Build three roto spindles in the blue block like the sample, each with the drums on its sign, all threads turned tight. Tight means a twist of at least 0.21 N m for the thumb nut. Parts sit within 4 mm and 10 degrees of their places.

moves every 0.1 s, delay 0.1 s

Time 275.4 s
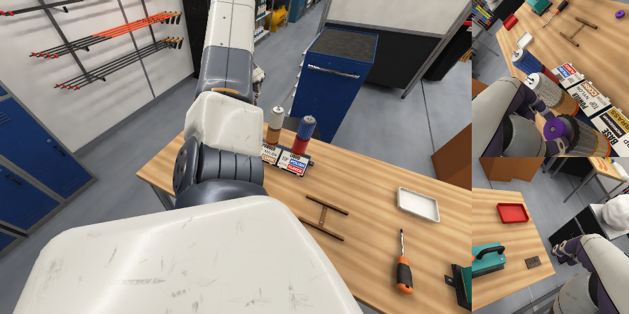C550 R645549225500600500598500520096t515488623i521606624m504606625r487607622l472604602e597539150 L516604416500600500421500562013t519472624i515434625m506455563r490457556l478458551e501518364 E579549

L501500501500506500500t498460481i508540479
L501500501500510500500
L500500500500508500500
hold
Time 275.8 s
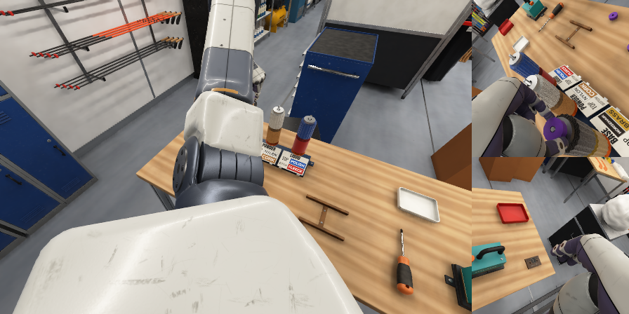C550 R645549225500600500598500520096t515488623i521606624m504606625r487607622l472604602e597539150 L516604416500600500425500566013t518472624i515434625m506455563r490457556l478458551e501519365 E579549

hold
hold
L501500501500505500500e507505502
L501500501500509500500t497460481e512508502
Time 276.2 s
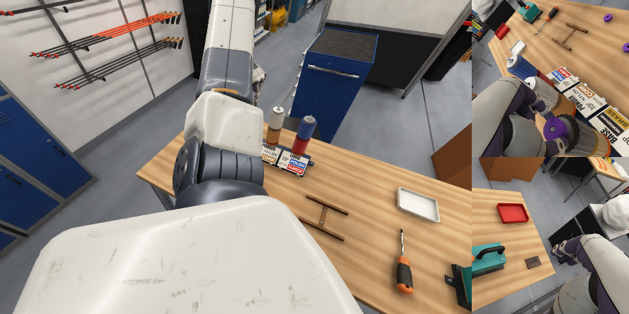C550 R645549225500600500598500520096t515488623i521606624m504606625r487607622l472604602e597539150 L516604416500600500428500569013t518472624i515434625m506455563r490457556l478458551e501519365 E579549

L501500501500508500500
hold
hold
hold
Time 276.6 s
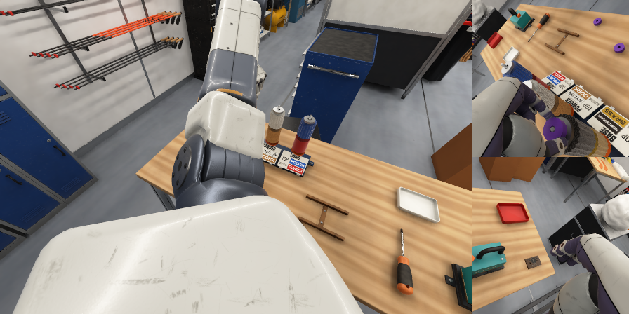C550 R645549225500600500598500520096t515488623i521606624m504606625r487607622l472604602e597539150 L516603416500600500434500575013t518472624i515434625m506455563r490457556l478458551e504521365 E579549

L501500500500505500500t497460481i508541478
L501500500500509500500
L501500501500508500500
hold
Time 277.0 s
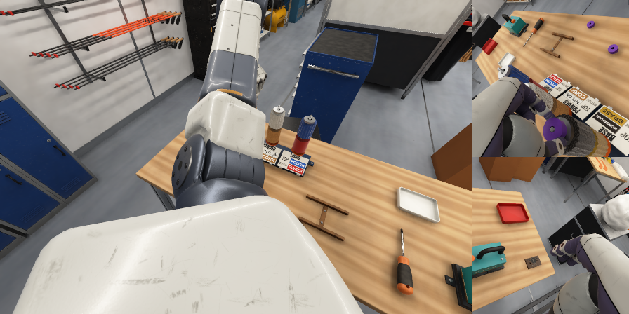C550 R645549225500600500598500520096t515488623i521606624m504606625r487607622l472604602e597539150 L516603416500600500439500580013t516472624i515434625m506455563r490457556l478458551e505522366 E579549

hold
L501500500500499500500t499469488i506533486
L501500500500498500500t498489497i502512497
Lt500501500i500499500
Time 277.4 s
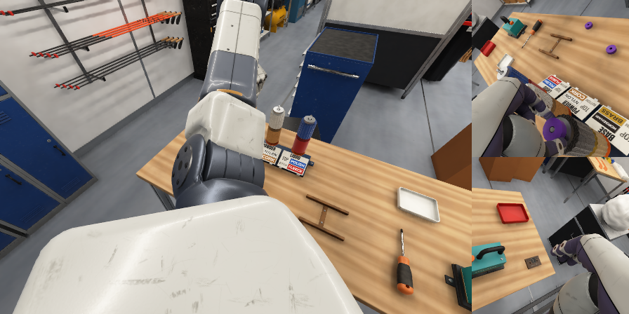C550 R645549225500600500598500520096t515488623i521606624m504606625r487607622l472604602e597539150 L516603416500600500439500580013t517472624i515434625m506455562r490457556l478458551e505523366 E579549

L501500501t500503500i500497500
L501500501t500503500i500496500
hold
Lt498499500i500503500m500502508r500502507l501502506
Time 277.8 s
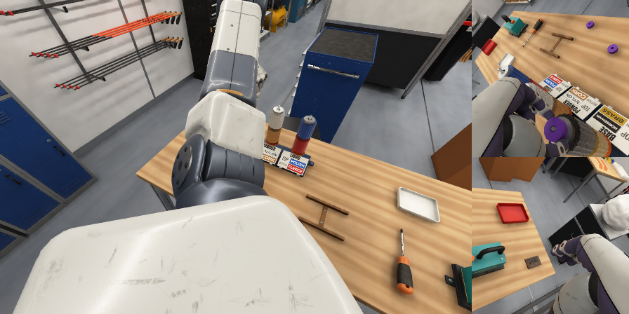C550 R645549225500600500598500520096t515488623i521606624m504606625r487607622l472604602e597539150 L516603416500600500439500579019t517476624i515430625m506455562r490457556l478458551e504522366 E579549

Lt499488498i502511498m500502511r500502509l501503508
Lt501472492i504526492m500501507r500501506l501502505
Lt503461483i506536483m500499499r500499499l501499499
Lt502466486i505532486m500500497r500500497l501499497
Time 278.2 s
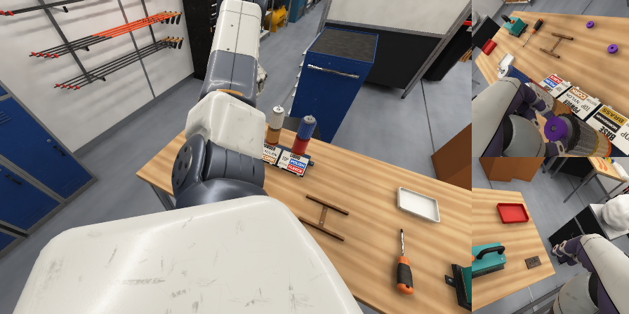C550 R645549225500600500598500520096t515488623i521606624m504606625r487607622l472604602e597539150 L516603416500600500439500579013t517473624i516433625m507457571r490459564l478461558e504523366 E579549

L500500499500499500500t502469488i505530488m500500497r500500497
L500500499500497500500t501473490i504526490m500500497r500499497l500500498
L500500499500493500500t500477492i504523492m500500497r500499497l500500498
L500500499500490500500t500483495i503517495m500500497l500499498
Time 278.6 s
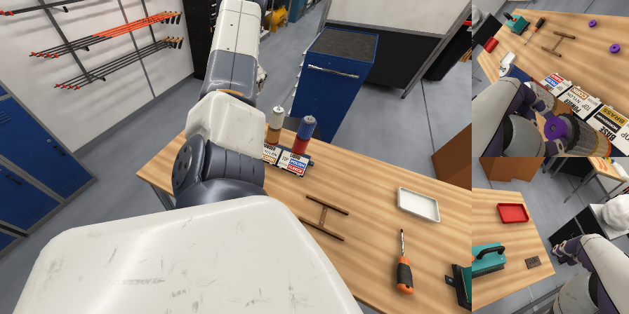C550 R645549225500600500598500520096t515488623i521606624m504606625r487607622l472604602e597539150 L516603416500600500436500577013t516472624i516433625m507456567r490458560l479460554e504522366 E579549

L500500499500489500500t500487497i501513497m500500497r500499497l500499498
L500500500500490500500t502489498i501510498m500499498l500499498
L500500500500494500500t503491498i501508498m500499498
Lt503492498i500507498m500499499r500499499l500499499
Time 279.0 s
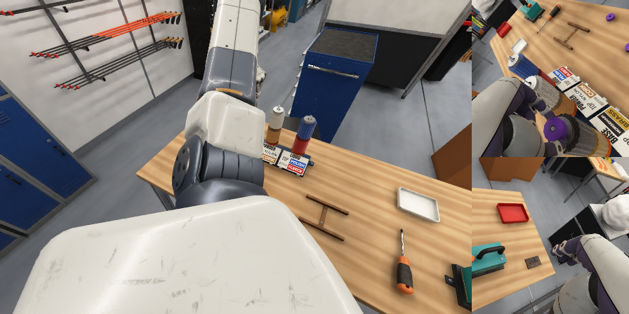C550 R645549225500600500598500520096t515488623i521606624m504606625r487607622l472604602e597539150 L516603416500600500426500568014t514473624i516433625m507456564r490458557l478459552e503519365 E579549

L500501500500499500500t502493498i500506498
Lt502492498i500508498
L500500500t503486497i502513497m500500501r500500501l501500501
Lt503479494i503519494e496500501
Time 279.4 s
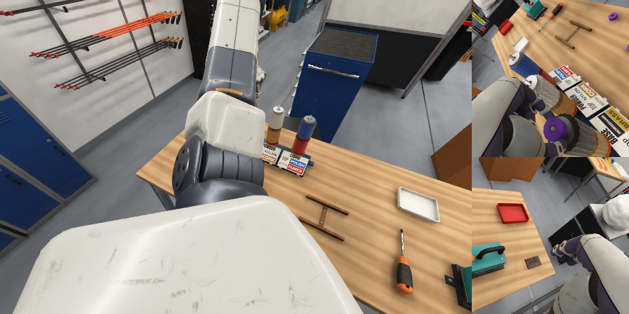C550 R645549225500600500598500520096t515488623i521606624m504606625r487607622l472604602e597539150 L516604416500600500425500566015t515474624i515433625m507455563r490457556l478458551e503519364 E579549

Lt504477493i504521493e489499501
Lt503479494i503520494m500500499r500500499e484499502
Lt503480494i503518494l500500499e482499501
Lt502483495i502516495e483500501
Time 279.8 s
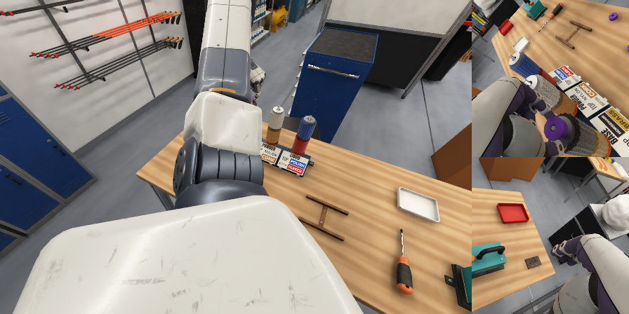C550 R645549225500600500598500520096t515488623i521606624m504606625r487607622l472604602e597539150 L516604416500600500425500566013t516473624i516433625m507455563r490457557l479458552e499519365 E579549

Lt501492498i501507498m500500501e486501501
L500500500500499500500t500501500i500499500r500500501l500500501
L500500500500496500500t500503500i500498500
L500500500500492500500t500504500i500496500
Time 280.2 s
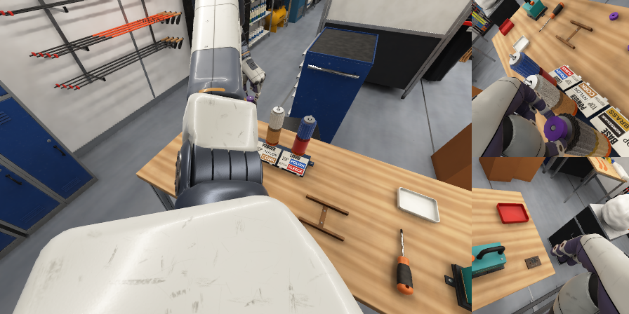C550 R645549225500600500598500520096t515488623i521606624m504606625r487607622l472604602e597539150 L516604416500600500424500565016t516474624i516431625m507455564r490457556l478458551e494519365 E579549

L501500500500480500500t500511500i500490500m500501503r500501502l501501502
L501500500500466500500i500491500m500500506r500502504l500501503
L500499500500456500500t499507500m500500506r500501503l501502505
L499499499500451500500m500500506r500503504
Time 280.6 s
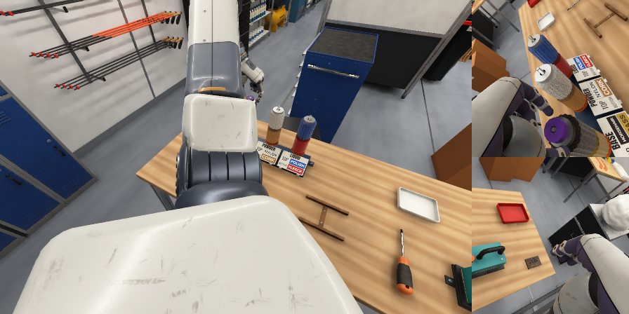C550 R645549225500600500598500520096t515488623i521606624m504606625r487607622l472604602e597539150 L516604416500600500406500533030t516484624i516422625m507456568r490459560l478459554e493513362 E579549

L499499499500449500500m500501505r500502504l500500503
L500500500501448500500l500500502
L500500501501448501500l500500502
L500500501500448500500i499500500r500499502
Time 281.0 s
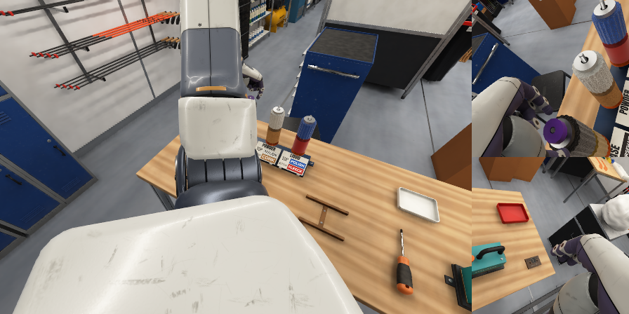C550 R645549225500600500598500520096t515488623i521606624m504606625r487607622l472604602e597539150 L516604416500600500409500459031t515485624i516421625m507457574r490461564l478460558e492500354 E579549

L500500500500459500500
L499500500500473501500l500501501
L500500501501482501500
L500500501501484501500
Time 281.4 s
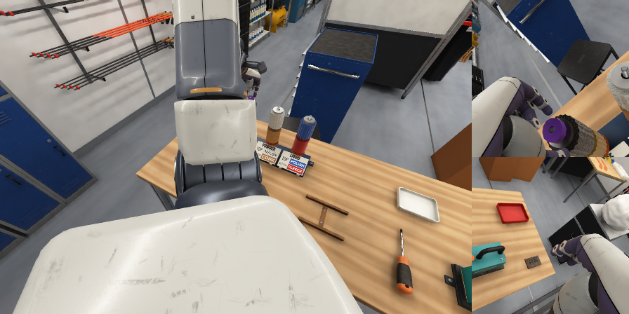C550 R645549225500600500598500520096t515488623i521606624m504606625r487607622l472604602e597539150 L516604416500600499443500418031t515485624i515421625m507457574r490460566l478461559e492493348 E579549

L500501500500484500500
L500501500500484500500
L500500499500483500500
L499499501500480500500
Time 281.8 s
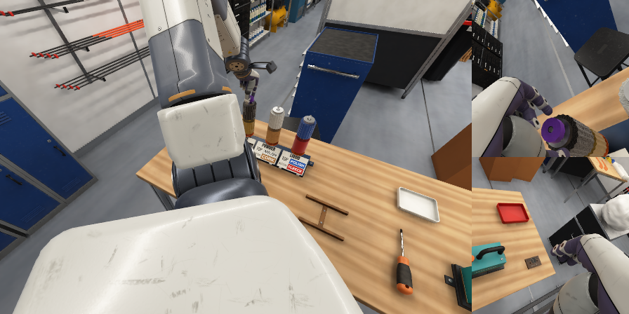C550 R645549225500600500598500520096t515488623i521606624m504606625r487607622l472604602e597539150 L516604416500600499461499408031t515485624i515421625m507457574r490460566l478461560e476495347 E579549

L500500501500481501500
L502500501501486501500
L501498500500489501500
L500494500500490500500e501499499
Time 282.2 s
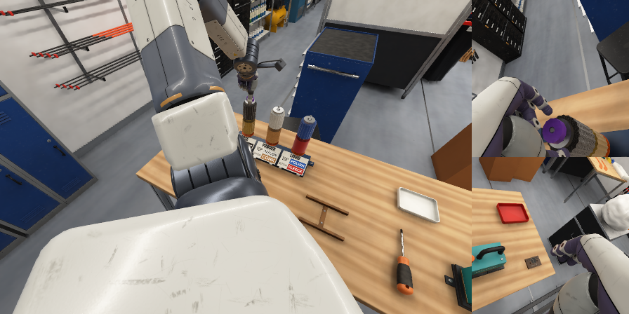C550 R645549225500600500598500520096t515488623i521606624m504606625r487607622l472604602e597539150 L516604416500600500488500401031t515485624i515421625m507457574r490460566l478461560e470499348 E579549

L499488500500489500500e501496497
L499482500500488500500
L499480500500489500500
L501482500500492500500
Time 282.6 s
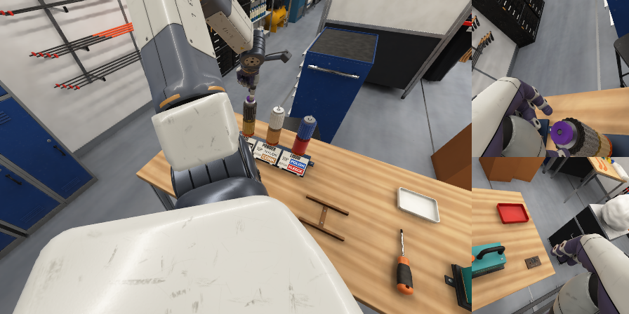C550 R645549225500600500598500520096t515488623i521606624m504606625r487607622l472604602e597539150 L516598416500600500504500400031t515485624i515421625m507457574r490460566l478461560e471497347 E579549

L501488500500495500500
L500494500
hold
hold
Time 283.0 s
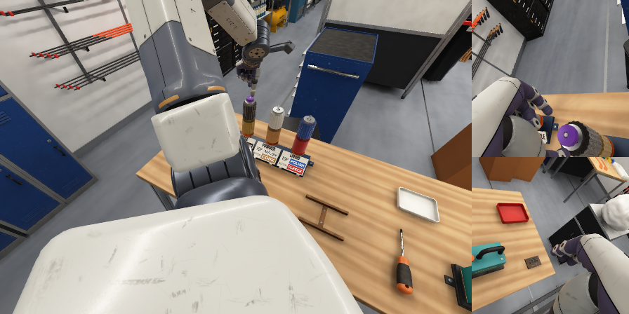C550 R645549225500600500598500520096t515488623i521606624m504606625r487607622l472604602e597539150 L516593416500600500511500401031t515485624i515421625m507457574r490460566l478461560e472495345 E579549

hold
L499500498500497500500
L497500494500493500500
L495500489500487500500e503497498
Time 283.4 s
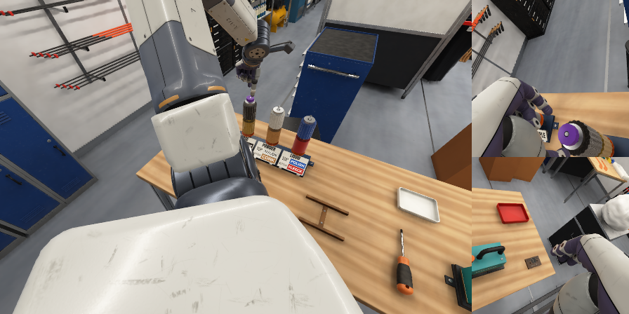C550 R645549225500600500598500520096t515488623i521606624m504606625r487607622l472604602e597539150 L516594415500600500514500401031t515485624i515421625m507457574r490460566l478461560e472495344 E579549

L493500486500483500500e496501500
L491500485500481501500e497502500
L490500484499480500500e495504501
L491500484499480500500e494505502
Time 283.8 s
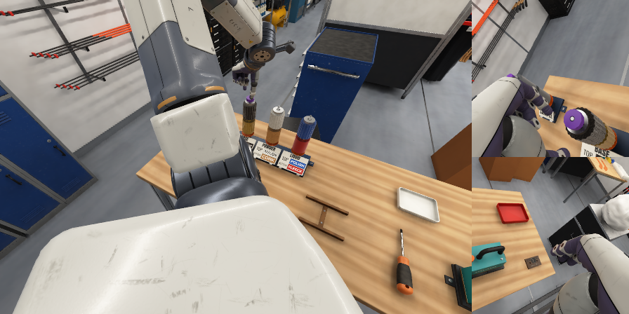C550 R645549225500600500598500520096t515488623i521606624m504606625r487607622l472604602e597539150 L512593410500600500538500407031t515485624i515421625m507457574r490460566l478461560e472494344 E579549

L492501484500480500500e498503503
L494503484500480501500
L497506485500480501500
L499509485499480500500
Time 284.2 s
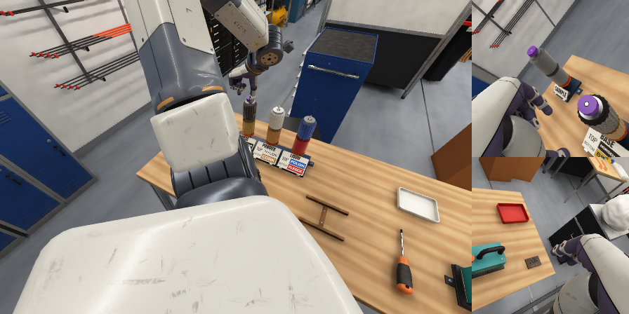C550 R645549225500600500598500520096t515488623i521606624m504606625r487607622l472604602e597539150 L509594403500600500564500423031t515485624i515421625m507457574r490460566l478461560e471495345 E579549

L501511486499480500500
L502512487500480500500
L502511487500480500500
L502511486499481500500
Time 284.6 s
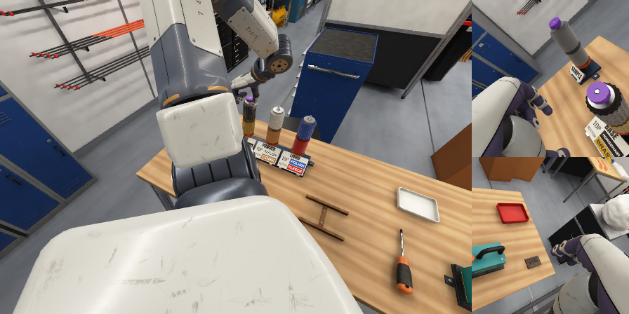C550 R645549225500600500598500520096t515488623i521606624m504606625r487607622l472604602e597539150 L510599397500600500584500445031t515485624i515421625m507457574r490460566l478461560e476497348 E579549

L502512486499481500500
L502512486500480500500
L502511486500480500500
L501512486500480500500
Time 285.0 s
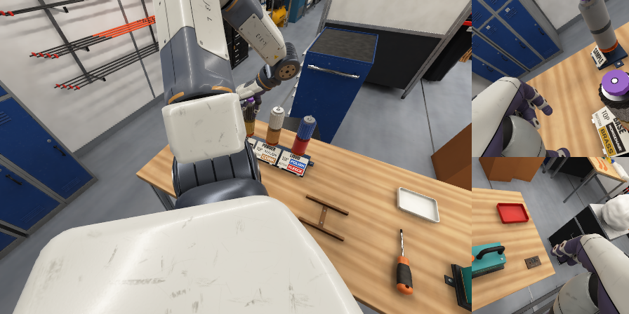C550 R645549225500600500598500520096t515488623i521606624m504606625r487607622l472604602e597539150 L511604391500600500596500472031t515485624i515421625m507457574r490460566l478461560e481501353 E579549

L501512486500480500500
L501512486499480500500
L502511486499480500500
L502511486500480500500
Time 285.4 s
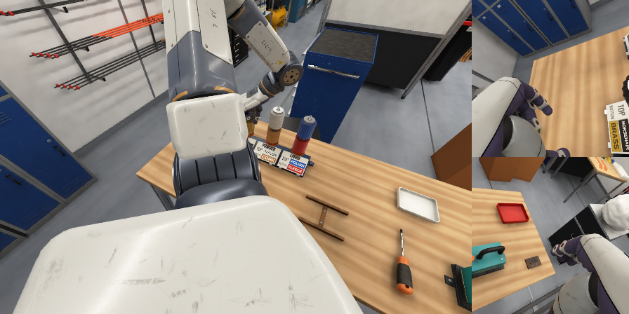C550 R645549225500600500598500520096t515488623i521606624m504606625r487607622l472604602e597539150 L511609385500600500600500501031t515485624i515421625m507457574r490460566l478461560e483505356 E579549

L502511486500480500500
L502512486500481500500
L502512486500481500500
L502512486500480500500
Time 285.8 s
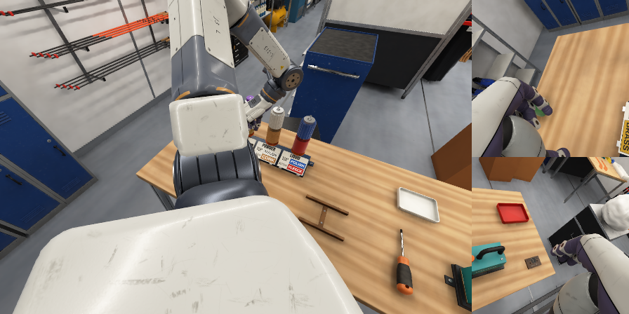C550 R645549225500600500598500520096t515488623i521606624m504606625r487607622l472604602e597539150 L512614379500600500596500530031t515485624i515421625m507457574r490460566l478461560e484510359 E579549

L501511486500480500500
L501511486499480500500
L502511486499480500500
L502512486500480500500
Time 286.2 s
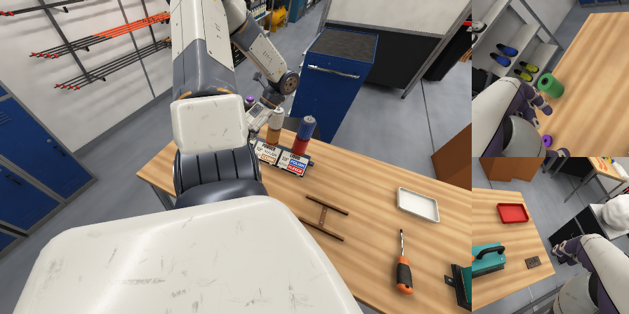C550 R645549225500600500598500520096t515488623i521606624m504606625r487607622l472604602e597539150 L513619372499600499582501557031t515485624i515421625m507457574r490460566l478461560e484513361 E579549

L502512486500480499500
L502511486500480499500
L501511486500481500500
L501511486500480500500
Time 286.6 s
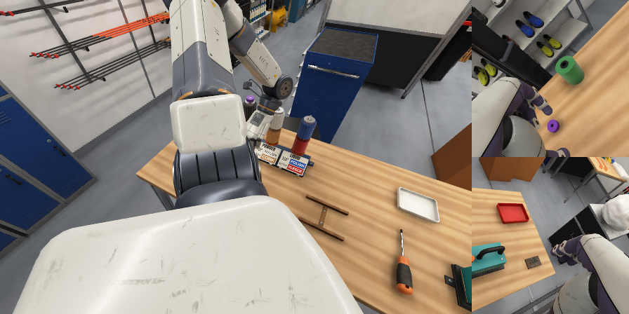C550 R645549225500600500598500520096t515488623i521606624m504606625r487607622l472604602e597539150 L514623367500600500562500578031t515485624i515421625m507457574r490460566l478461560e483516362 E579549

L502511486500480500500
L502511486500480500500
L501512486499481500500
L501512486500480500500
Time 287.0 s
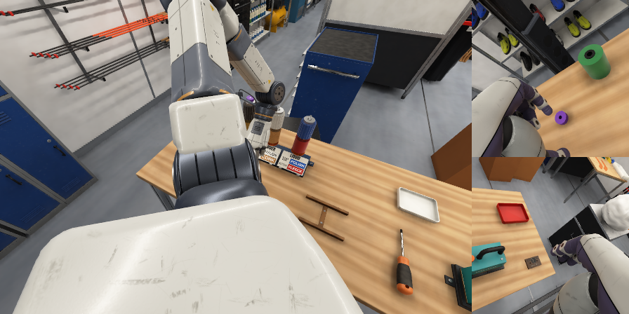C550 R645549225500600500598500520096t515488623i521606624m504606625r487607622l472604602e597539150 L514628360499600500536500593031t515485624i515421625m507457574r490460566l478461560e482517363 E579549

L502511486500480500500
L502511486500481499500
L502511486500480499500
L502511486500480500500
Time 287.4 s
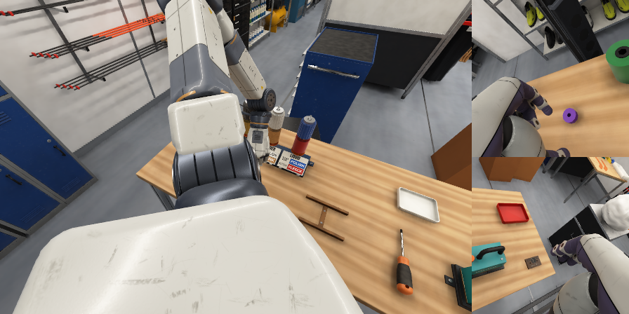C550 R645549225500600500598500520096t515488623i521606624m504606625r487607622l472604602e597539150 L515633355500600500512500599031t515485624i515421625m507457574r490460566l478461560e480518363 E579549

L501511486500480500500
L501512485500480500500
L502511486500481500500
L502511486500480500500
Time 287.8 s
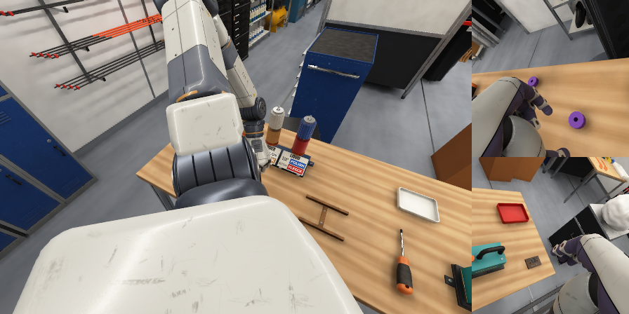C550 R645549225500600500598500520096t515488623i521606624m504606625r487607622l472604602e597539150 L516638348499600500478500598031t515485624i515421625m507457574r490460566l478461560e478519363 E579549

L502510487500481499500
L501507492500489499500
L500502497500496500500
hold
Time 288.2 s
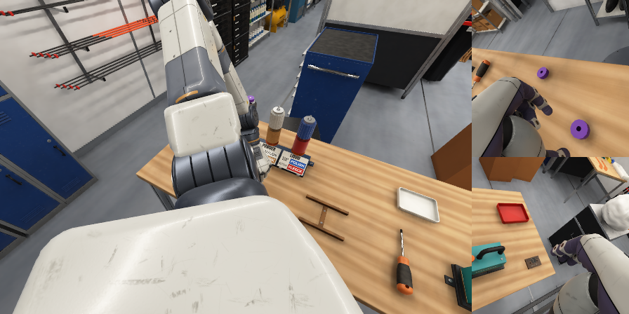C550 R645549225500600500598500520096t515488623i521606624m504606625r487607622l472604602e597539150 L516642344500600500458500591031t515485624i515421625m507457574r490460566l478461560e476520363 E579549

hold
L500506496500495500500
L500510492500490500500
L500510493500492500500
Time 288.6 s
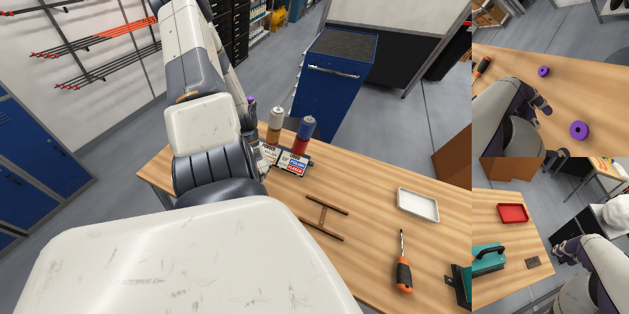C550 R645549225500600500598500520096t515488623i521606624m504606625r487607622l472604602e597539150 L516643343499600500453500588031t515485624i515421625m507457574r490460566l478461560e476521363 E579549

L500507497
L500504499500499499500
hold
L500500500500500500500
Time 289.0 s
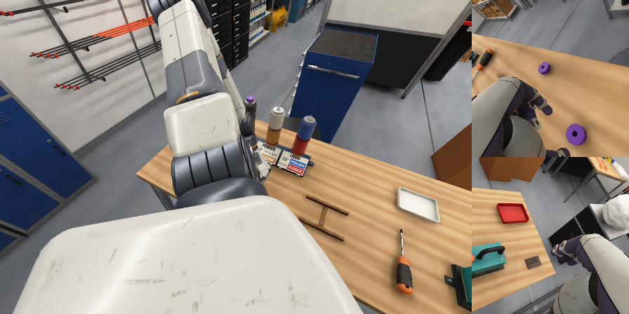C550 R645549225500600500598500520096t515488623i521606624m504606625r487607622l472604602e597539150 L516646341500600500448500586031t515485624i515421625m507457574r490460566l478461560e475523364 E579549

hold
hold
L498509499
L496519498
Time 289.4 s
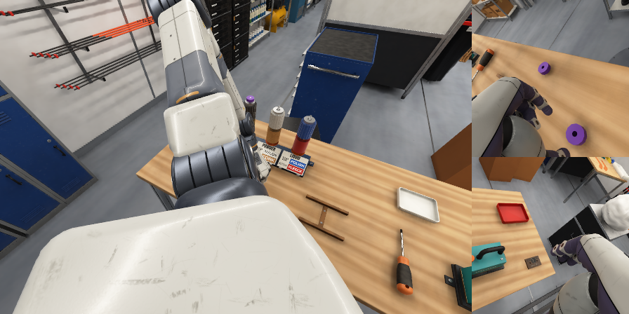C550 R645549225500600500598500520096t515488623i521606624m504606625r487607622l472604602e597539150 L516646342500600500449500586031t515485624i515421625m507457574r490460566l478461560e475524364 E579549

L495525498
L496525499
L498520498
L499513499
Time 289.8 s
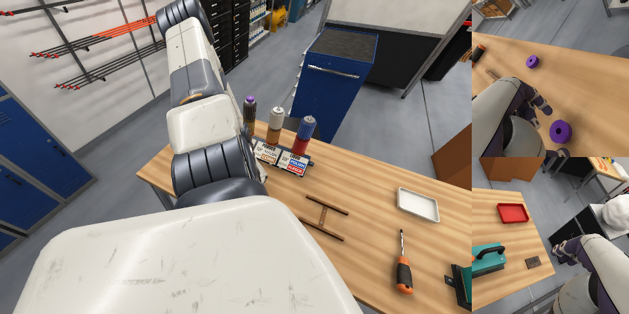C550 R645549225500600500598500520096t515488623i521606624m504606625r487607622l472604602e597539150 L514655341500600500449500586031t515485624i515421625m507457574r490460566l478461560e476532367 E579549

hold
hold
hold
hold
Lt500495500i500505500
